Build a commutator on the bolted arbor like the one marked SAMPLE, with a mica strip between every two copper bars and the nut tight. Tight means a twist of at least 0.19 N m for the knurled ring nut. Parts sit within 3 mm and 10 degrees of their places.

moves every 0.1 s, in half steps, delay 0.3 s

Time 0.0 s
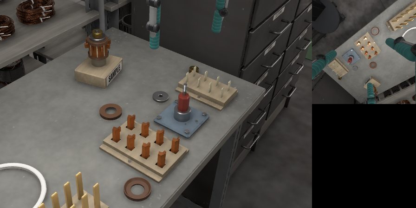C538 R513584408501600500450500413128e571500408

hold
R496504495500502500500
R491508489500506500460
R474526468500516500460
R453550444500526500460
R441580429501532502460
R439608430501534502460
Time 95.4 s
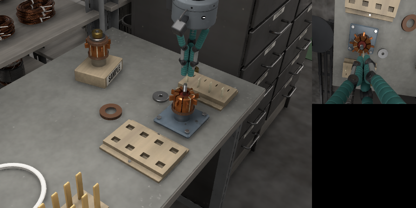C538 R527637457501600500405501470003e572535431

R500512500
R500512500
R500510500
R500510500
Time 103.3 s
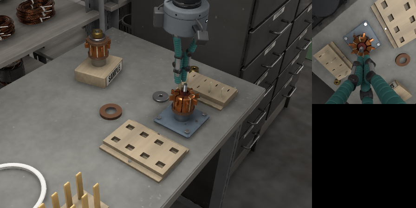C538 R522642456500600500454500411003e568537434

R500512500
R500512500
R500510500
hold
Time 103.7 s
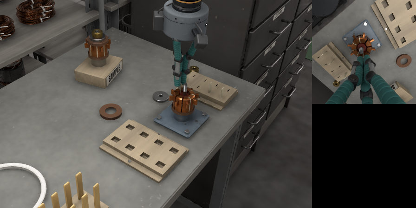C538 R522645456500600500454500411003e567538434

R500502500500500500514
R500500500500500500506
hold
hold
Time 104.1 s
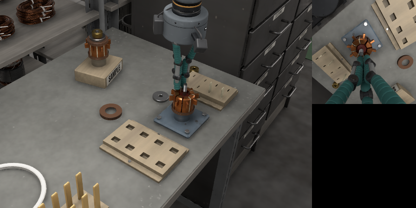C538 R522647456500600500454500411003e566539434

hold
hold
R500494500
R500486500
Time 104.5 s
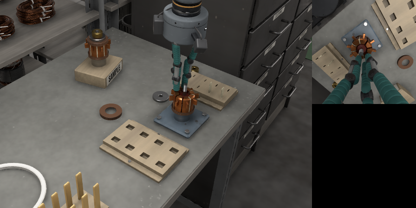C538 R522647456500600500454500411012e566539434

R502480504500494500500
R502478510500482500500
R507484523499458498500
R511494537499434498500
R513500547500412500500
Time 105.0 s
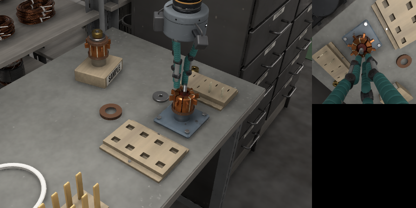C538 R522645456500600500454500411012e567538434

R514500555500400500500
R516504556500396500500
R516512556497394499500
R516528556497392499500
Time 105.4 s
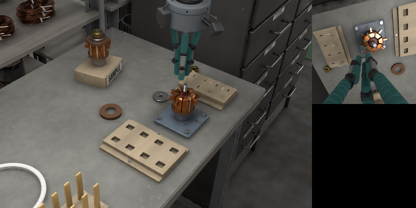C538 R524642464500600500500500400012e569537440

R515542557500394500500
R515550552501402502500
R512546545500414500500
R508530531500440500500
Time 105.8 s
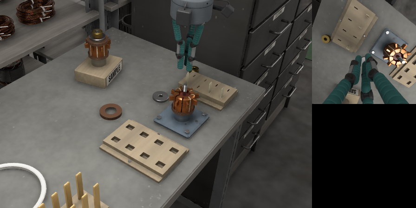C538 R527645476501600499571499430012e570539451

R505514517501466502500
R502504506501486502500
hold
hold
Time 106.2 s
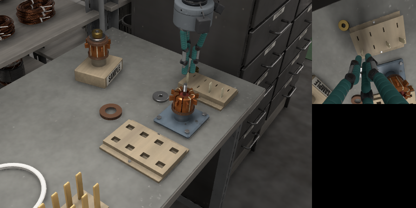C538 R530654485501600499599499484012e570544460

hold
R499502503499500498500
R499506503498500496500
R498512501498500496500
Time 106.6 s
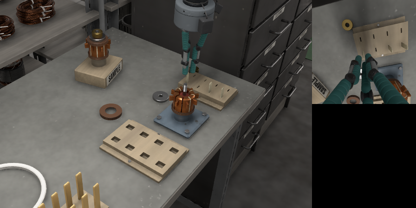C538 R530655486500600499600500491012e570544461

R498516501
R500514500
R500508500500500500488
hold
